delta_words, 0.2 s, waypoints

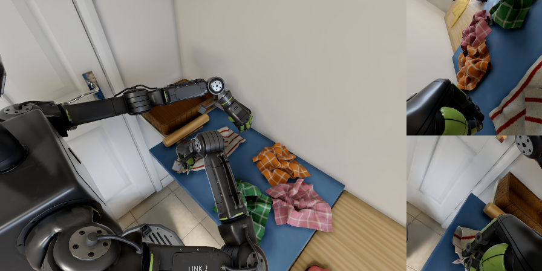R -83 603 433, 0 100 0, -67 0 74, 0, tips 14 38 125, 25 48 125, 4 48 125, -13 47 122, -28 49 109. L 134 607 617, 25 95 18, -66 3 75, 0, tips 13 -43 124, 21 -51 125, 4 -51 126, -13 -51 122, -28 -53 109. Base. Camera 669, -3 72 69, 100 4 0

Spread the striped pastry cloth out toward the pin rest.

R right 0t503524490i495489495m501493496r500500500l500501500 L left 1 down 1 near 2 tipnear 1 ccw 3 tipleft 1 open 2t501508500i501492501m500492500r500491500l499492501 B500500500
